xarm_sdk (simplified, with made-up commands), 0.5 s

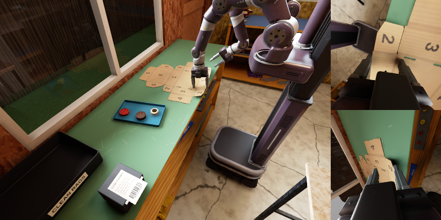R 380 -114 69, 71 13 -70, -68 -13 -72, 44. L 372 148 23, -19 5 -98, 96 20 -18, 76. Base. Camera 88 1014 648, 40 -61 -68, -86 -52 -4
right.set_servo_cartesian([379.6, -114.3, 68.7, -134.1, -0.2, -79.2])
right.set_gripper_position(402)
left.set_servo_cartesian([371.6, 148.3, 23.1, -169.6, -4.9, 100.8])
left.set_gripper_position(686)
base.move(0.0, 0.0, 0.0)

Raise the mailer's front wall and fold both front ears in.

right.set_servo_cartesian([379.8, -114.3, 62.3, -132.1, 0.0, -79.3])
left.set_servo_cartesian([374.6, 149.1, 24.9, -159.5, -4.5, 101.0])
left.set_gripper_position(661)
base.move(0.0, -0.1, 0.0)
